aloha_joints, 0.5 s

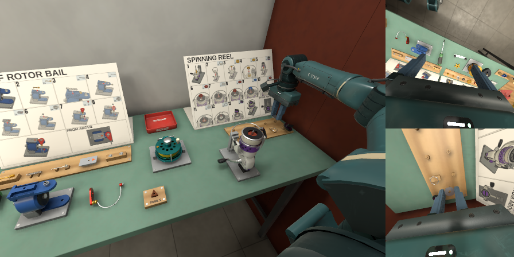R joints 86 73 -85 57 -93 89 -95, 441 -629 62, 0 -4 -100, 98 -20 0, 23. L joints -9 132 29 91 133 -102 20, 379 365 354, 0 0 -100, 0 100 0, 110. Torso joints 305. Base. Head -29 38. Camera 105 -42 445, 69 -38 -62, -48 -88 0
[-0.158, 2.301, 0.507, 1.596, 2.316, -1.775, 0.358, 1.00, 1.494, 1.275, -1.492, 0.997, -1.628, 1.556, -1.651, 0.21, 0.305, 0.000, 0.000, 0.000, -0.504, 0.667]

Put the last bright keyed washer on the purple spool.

[-0.158, 2.301, 0.507, 1.596, 2.316, -1.775, 0.357, 1.00, 1.568, 1.458, -1.412, 1.555, -1.605, 1.730, -1.508, 0.13, 0.304, 0.000, 0.000, 0.000, -0.503, 0.667]
